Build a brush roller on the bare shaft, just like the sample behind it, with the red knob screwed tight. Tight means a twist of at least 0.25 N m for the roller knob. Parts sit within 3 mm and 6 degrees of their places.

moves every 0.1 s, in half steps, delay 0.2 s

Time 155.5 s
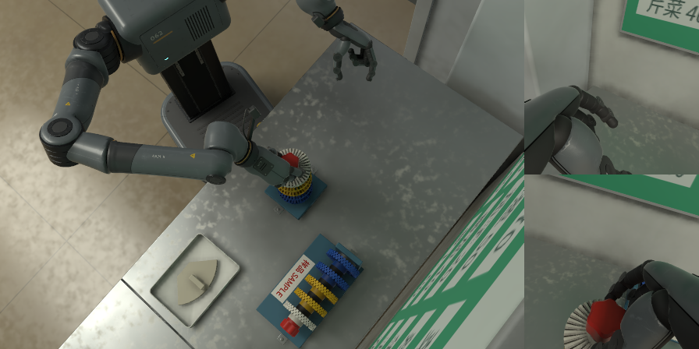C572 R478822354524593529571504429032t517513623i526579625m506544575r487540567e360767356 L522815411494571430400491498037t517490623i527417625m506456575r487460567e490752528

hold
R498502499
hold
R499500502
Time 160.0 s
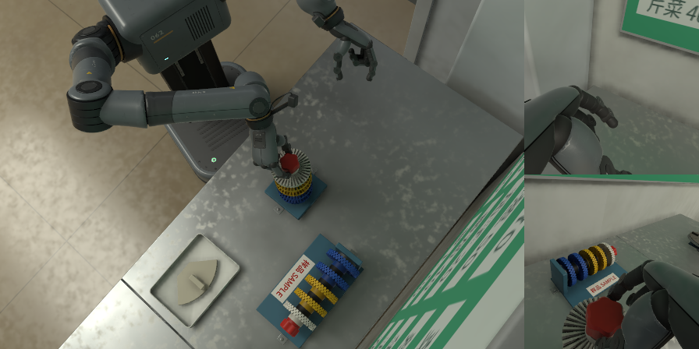C572 R476821355537593494475504403024t515520623i526575625m506545563r486542556e381751368 L521814411495571430400491499037t517490623i527417625m506456575r487460567e491752528

R500500500500514500500
R502500501500522500500
R502500501502524501500
R500500500500496500500t515527493
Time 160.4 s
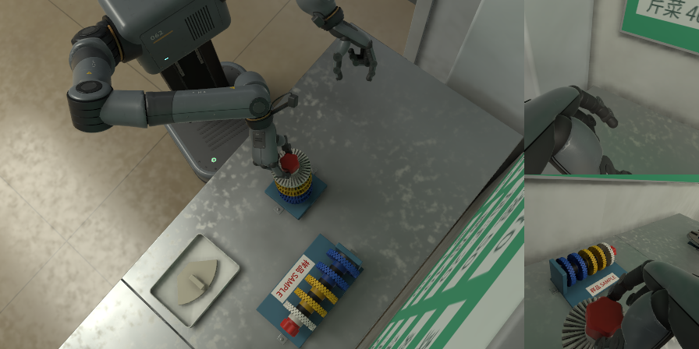C572 R476821355537593492471504404024t514520623i526575625m506545563r486542556e384751369 L521814411495571430400491498037t517490623i527417625m506456575r487460567e491752528

hold
hold
hold
hold
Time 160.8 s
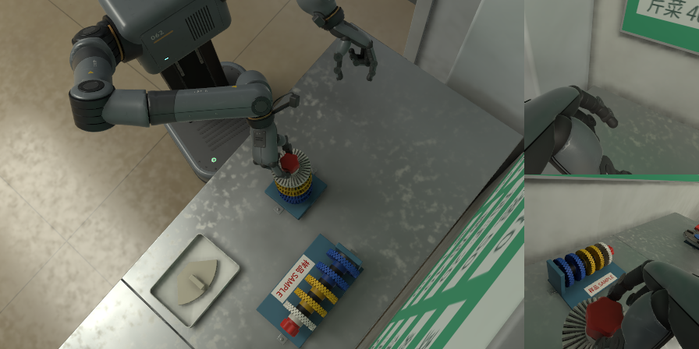C572 R476821355537593493472504404024t516520623i526575625m506545563r486542556e383751368 L521814411495571430400491499037t517490623i527417625m506456575r487460567e491752528

R502498501500500500500t510521495i497477494
R501496498500496500500t504507499i499492499
Rt500499500i500501500
R502494501t500499500i500501500
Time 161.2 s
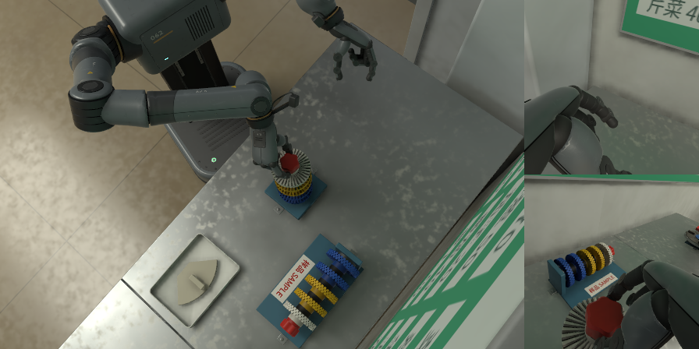C572 R476821355537593493474503404024t516520623i526576625m506545563r486542556e382751368 L521815411494571430400491499037t517490623i527417625m506456575r487460567e491752528

R502484501500506500500t501499500i500502500
R494470498500508500500t501498500i500502500
R473450485500504497500t501493500i501505500m500500502r500499502
R453436469500496494500t501490500i500506500m500499505r500499505
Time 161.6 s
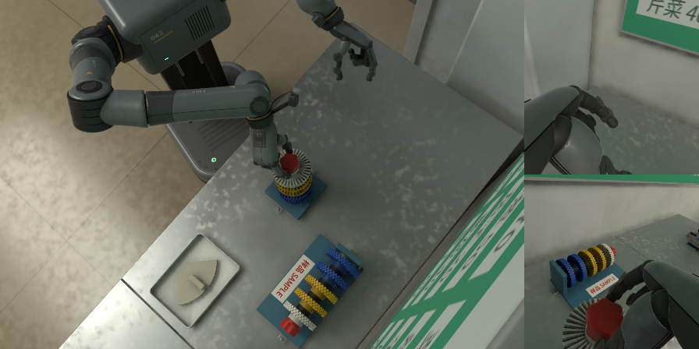C572 R477819355537593493473503404028t515517623i526578625m506545563r486542556e381750369 L522815411494571430400491498037t517490623i527417625m506456575r487460567e491752528

R433438455501486490500i500503500m500498507r500499505
R420448446502478486500t501497500m500499507r500499506
R414456441500474484500t500501500m500500506r500499505e356518494
R414460441500474484500t500502500r500499504
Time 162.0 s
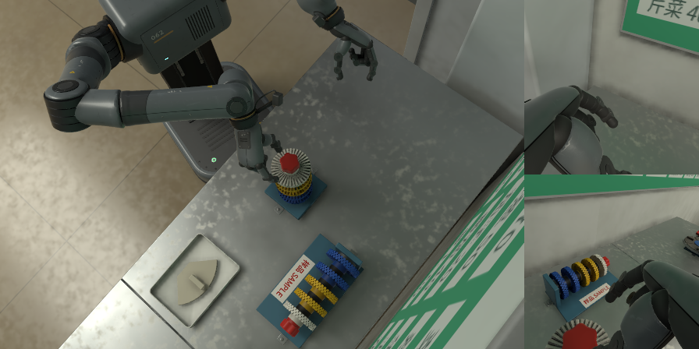C572 R466806348542590495478505402039t516508623i527583625m506543569r487541561e359749366 L522815411494571430400491499037t517490623i527417625m506456575r487460567e491752528

R414460443500476484500m500500502
R418464445500478484500m500500501r500500501
R434468453501482487500m500500501r500500501
R452478466499486492500
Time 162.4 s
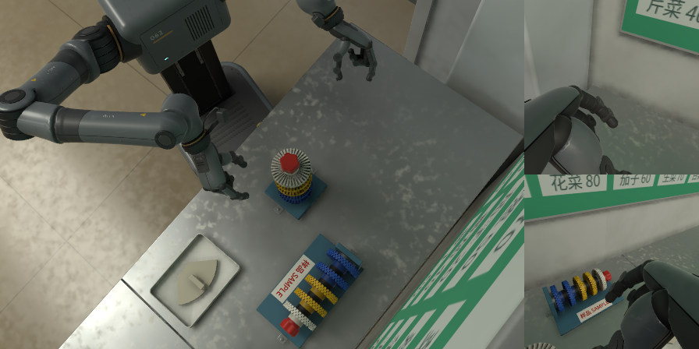C572 R445797334554584506500507400037t517510623i527583625m506544574r487540566e331757368 L521815411494571430400491499037t517490623i527417625m506456575r487460567e491752528

R478488483501492496500
R495496496501498498500
hold
hold
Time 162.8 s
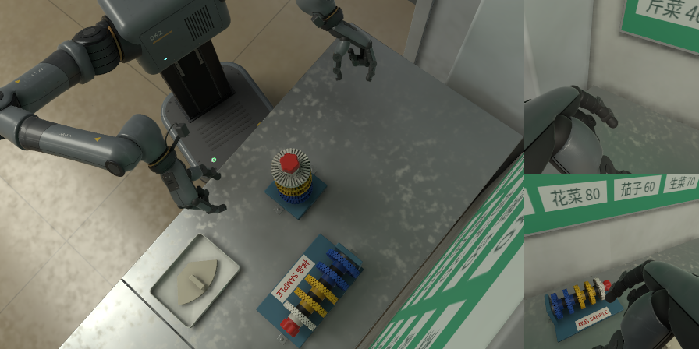C572 R439793330557582510507508401037t517510623i527583625m506544575r487540567e323761371 L521815411494571430400491499037t517490623i527417625m506456575r487460567e491752528

hold
R498500499
hold
hold
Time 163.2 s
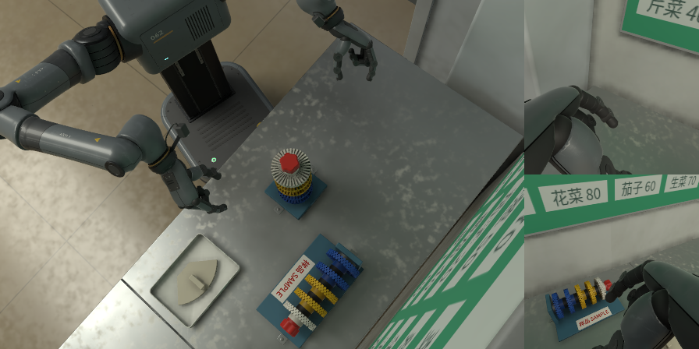C572 R439794330557582510507508401037t517510623i527583625m506544575r487540567e323760371 L521815411495571430400491498037t517490623i527417625m506456575r487460567e491752528

hold
hold
hold
hold
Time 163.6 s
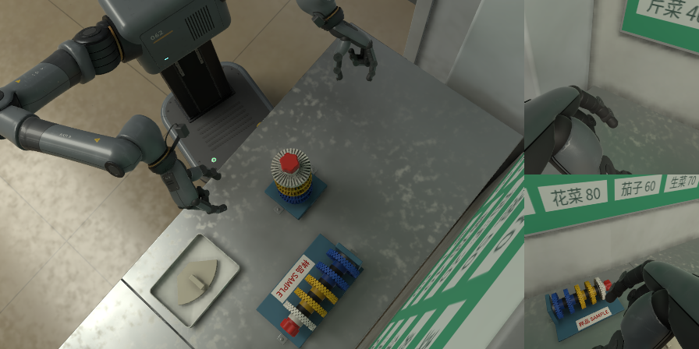C572 R439794330557582510507508401037t517510623i527583625m506544575r487540567e323761371 L522815411494571430400491498037t517490623i527417625m506456575r487460567e491752528

hold
hold
hold
hold
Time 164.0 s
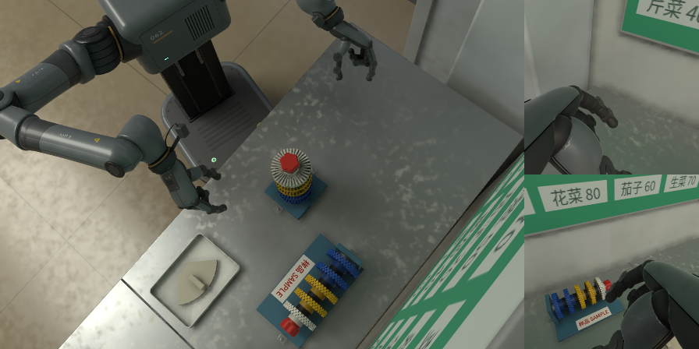C572 R439794330557582510507508401037t517510623i527583625m506544575r487540567e323761371 L522815411494571430400491498037t517490623i527417625m506456575r487460567e491752528

done
